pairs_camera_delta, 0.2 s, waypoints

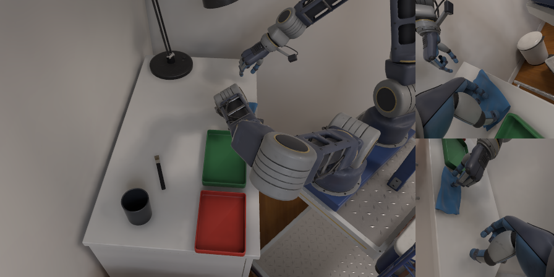R 139 -232 1156, -16 47 87, -91 27 -31, 18, tips 13 18 105, 13 60 106, 5 36 63, -8 34 56. L 108 -52 1084, 0 65 76, -32 72 -61, 17, tips 12 -18 105, 13 -60 105, 6 -36 63, -8 -34 56. Camera 806, 0 -65 -76

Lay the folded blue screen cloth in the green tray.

R: position x=+0 y=+0 z=+0 grip=+1 thumb thumb_x=+0 thumb_y=-1 thumb_z=+0 index index_x=+0 index_y=+0 index_z=+0 middle middle_x=+0 middle_y=+0 middle_z=+0 ring ring_x=+0 ring_y=+0 ring_z=+0 | L: position x=+0 y=+1 z=+1 rotation rx=+0.0 ry=+0.1 rz=+0.0 grip=-7 thumb thumb_x=+1 thumb_y=-4 thumb_z=+0 index index_x=+0 index_y=+5 index_z=+0 middle middle_x=+0 middle_y=+0 middle_z=+0 ring ring_x=+0 ring_y=+0 ring_z=+0
